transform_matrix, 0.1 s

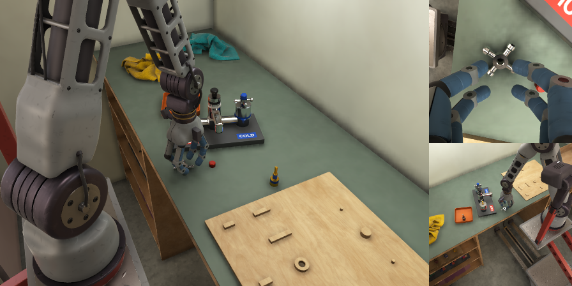R 594 186 39, -1 0 -100, 95 33 -1, 29, tips 18 -22 147, 18 23 146, -18 22 146, -18 -22 146. Base. Camera 348 -484 690, 34 69 -64, 90 -44 -1
matrix: -0.326 0.945 -0.007 0.594 0.945 0.326 -0.004 0.186 -0.001 -0.008 -1.000 0.039; gripper: 0.029; thumb: 0.018 -0.022 0.147; index: 0.018 0.023 0.146; middle: -0.018 0.022 0.146; ring: -0.018 -0.022 0.146
base: 0.000 0.000 0.000

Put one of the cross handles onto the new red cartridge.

matrix: -0.321 0.947 -0.007 0.594 0.947 0.321 -0.004 0.186 -0.001 -0.007 -1.000 0.037; gripper: 0.030; index: 0.018 0.023 0.147; middle: -0.018 0.023 0.146; ring: -0.018 -0.023 0.146
